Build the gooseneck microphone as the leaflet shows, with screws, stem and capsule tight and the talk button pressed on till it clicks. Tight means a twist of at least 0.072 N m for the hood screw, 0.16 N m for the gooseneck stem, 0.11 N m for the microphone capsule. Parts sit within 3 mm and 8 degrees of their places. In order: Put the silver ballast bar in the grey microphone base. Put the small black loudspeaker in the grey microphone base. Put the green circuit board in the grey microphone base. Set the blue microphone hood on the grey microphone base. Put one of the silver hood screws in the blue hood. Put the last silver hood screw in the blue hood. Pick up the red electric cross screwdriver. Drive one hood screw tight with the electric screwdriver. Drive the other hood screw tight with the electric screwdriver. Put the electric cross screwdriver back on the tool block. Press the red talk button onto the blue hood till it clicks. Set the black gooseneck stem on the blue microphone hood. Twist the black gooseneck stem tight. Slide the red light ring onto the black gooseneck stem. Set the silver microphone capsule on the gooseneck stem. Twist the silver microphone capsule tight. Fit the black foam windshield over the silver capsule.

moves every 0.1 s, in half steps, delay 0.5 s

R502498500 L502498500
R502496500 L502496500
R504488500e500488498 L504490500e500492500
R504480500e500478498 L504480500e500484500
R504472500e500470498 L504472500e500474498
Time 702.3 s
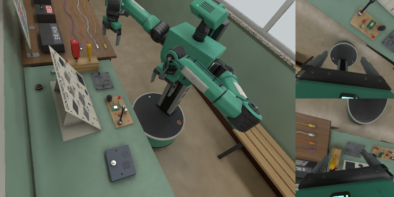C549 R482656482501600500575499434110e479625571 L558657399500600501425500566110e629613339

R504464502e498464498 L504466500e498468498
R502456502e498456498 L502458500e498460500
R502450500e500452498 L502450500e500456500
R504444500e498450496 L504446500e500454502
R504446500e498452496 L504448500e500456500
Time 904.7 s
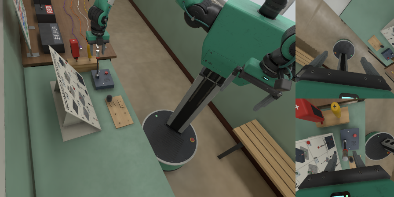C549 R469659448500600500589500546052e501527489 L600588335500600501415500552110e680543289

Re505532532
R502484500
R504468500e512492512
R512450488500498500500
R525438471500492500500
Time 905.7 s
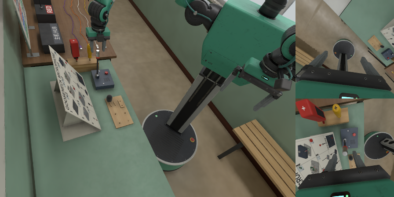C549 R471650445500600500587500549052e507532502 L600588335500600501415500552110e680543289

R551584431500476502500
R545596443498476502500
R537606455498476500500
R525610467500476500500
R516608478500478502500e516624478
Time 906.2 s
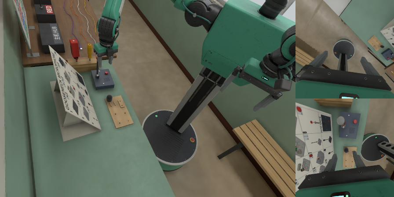C549 R485663423501600500575499567052e496555499 L600588335500600501415500552110e680543289

R510588488500482502500e512580480
R506560496500488502500e510550488
R504530500
hold
hold
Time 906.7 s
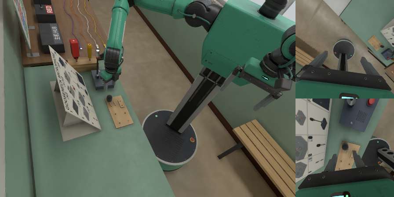C549 R493692412501600500558500581052e497597496 L600588335500600501415500552110e680543289

hold
hold
hold
R502506502
R504518504
R504534506
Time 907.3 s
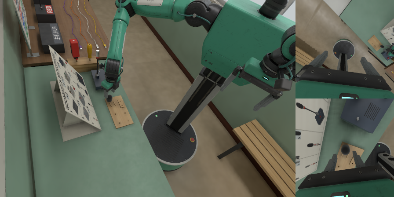C549 R494700411500600500554500584052e498604494 L600588335500600501415500552110e680543289

R504546504
R502544502
R502534500
R502520500
R502510502
R502502502
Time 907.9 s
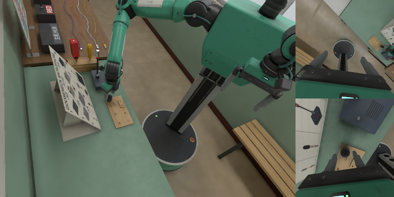C549 R494707412500600500554500584052e500608493 L600588335500600501415500552110e680543289

hold
hold
R502498500500500500482
hold
hold
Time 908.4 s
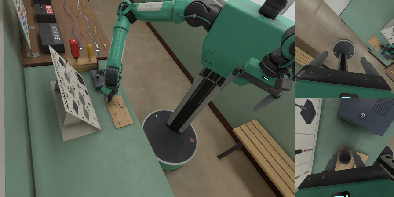C549 R494713412500600500554500584052e501612493 L600588335500600501415500552110e680543289

hold
hold
hold
hold
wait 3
R502488500
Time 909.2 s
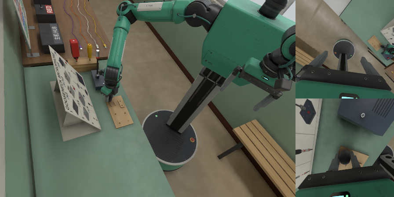C549 R494713412500600500554500584034e501613492 L600588335500600501415500552110e680543289

R502472502
R502438502
R500406504
R498408506500502500500
R500452506
R504488502
hold
R502498500
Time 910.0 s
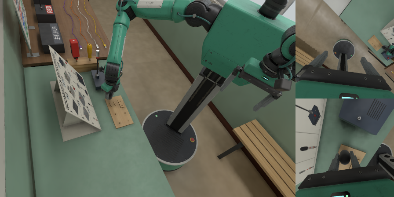C549 R494701412500600500554500584034e498603495 L600588335500600501415500552110e680543289

hold
hold
R502484502
R502466502
R498436506
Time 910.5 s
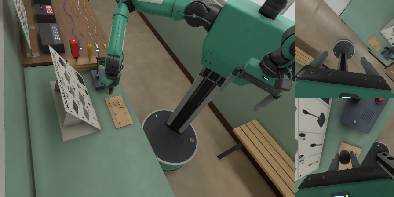C549 R493695413500600500555500584034e497599496 L600588335500600501415500552110e680543289

R494404512500502500500
R487386526
R479382538500502500500
R469388551
R461398561500502498500e528328503
R452410573e544354507
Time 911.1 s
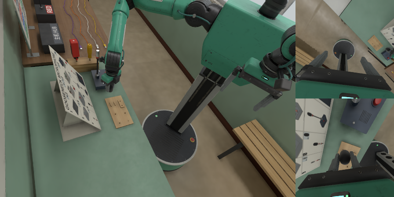C549 R493688413500600500555500584034e496592497 L600588335500600501415500552110e680543289

R446420583500502500500e552384513
R442434589500502500500
R442446589500502500500
R457474569500502500500
R475504541
